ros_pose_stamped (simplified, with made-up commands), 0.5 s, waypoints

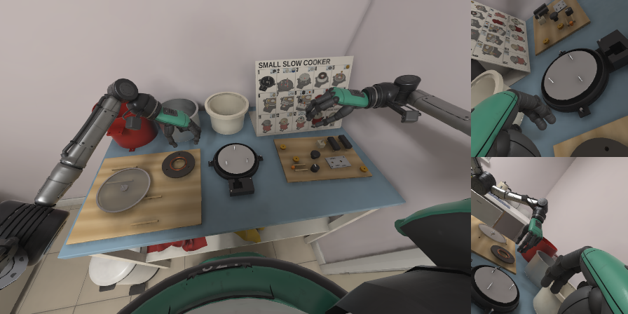R 459 -328 196, 13 58 -81, 17 79 59, 33, tips 15 23 124, 24 71 125, 6 71 125, -10 40 66, -21 39 60. L 507 98 111, -2 0 -100, -17 99 1, 55, tips 15 -12 124, 24 -82 125, 6 -82 125, -10 -40 66, -21 -39 60. Base. Head -9 48. Camera 102 -12 513, 61 -10 -79, -16 -99 1
right_pose: {position: {x: 0.4587, y: -0.3276, z: 0.1959}, orientation: {x: 0.102, y: 0.945, z: 0.308, w: 0.033}}
right_gripper: {position: 0.0331}
right_thumb: {thumb_x: 0.0150, thumb_y: 0.0230, thumb_z: 0.1240}
right_index: {index_x: 0.0235, index_y: 0.0710, index_z: 0.1251}
right_middle: {middle_x: 0.0060, middle_y: 0.0713, middle_z: 0.1247}
right_ring: {ring_x: -0.0099, ring_y: 0.0400, ring_z: 0.0657}
right_little: {little_x: -0.0214, little_y: 0.0389, little_z: 0.0597}
left_pose: {position: {x: 0.5068, y: 0.0983, z: 0.1107}, orientation: {x: 0.083, y: -0.997, z: -0.002, w: 0.007}}
left_gripper: {position: 0.0549}
left_thumb: {thumb_x: 0.0151, thumb_y: -0.0117, thumb_z: 0.1244}
left_index: {index_x: 0.0236, index_y: -0.0816, index_z: 0.1254}
left_middle: {middle_x: 0.0064, middle_y: -0.0817, middle_z: 0.1250}
left_ring: {ring_x: -0.0098, ring_y: -0.0401, ring_z: 0.0663}
left_little: {little_x: -0.0213, little_y: -0.0391, little_z: 0.0599}
base: {forward: 0.0000, left: 0.0000, turn_left: 0.000}
head: {pan: -0.158, tilt: 0.846}

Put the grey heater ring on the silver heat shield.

right_pose: {position: {x: 0.4585, y: -0.3273, z: 0.1952}, orientation: {x: 0.101, y: 0.946, z: 0.307, w: 0.033}}
right_gripper: {position: 0.0361}
right_thumb: {thumb_x: 0.0150, thumb_y: 0.0212, thumb_z: 0.1242}
right_index: {index_x: 0.0237, index_y: 0.0721, index_z: 0.1251}
right_middle: {middle_x: 0.0060, middle_y: 0.0723, middle_z: 0.1250}
right_ring: {ring_x: -0.0100, ring_y: 0.0401, ring_z: 0.0662}
right_little: {little_x: -0.0204, little_y: 0.0390, little_z: 0.0594}
left_pose: {position: {x: 0.4983, y: 0.1002, z: 0.0777}, orientation: {x: 0.083, y: -0.997, z: -0.002, w: 0.007}}
left_gripper: {position: 0.0505}
left_thumb: {thumb_x: 0.0151, thumb_y: -0.0139, thumb_z: 0.1244}
left_index: {index_x: 0.0236, index_y: -0.0786, index_z: 0.1254}
left_middle: {middle_x: 0.0064, middle_y: -0.0797, middle_z: 0.1250}
left_ring: {ring_x: -0.0108, ring_y: -0.0401, ring_z: 0.0661}
left_little: {little_x: -0.0213, little_y: -0.0391, little_z: 0.0589}
base: {forward: 0.0002, left: 0.0000, turn_left: 0.000}
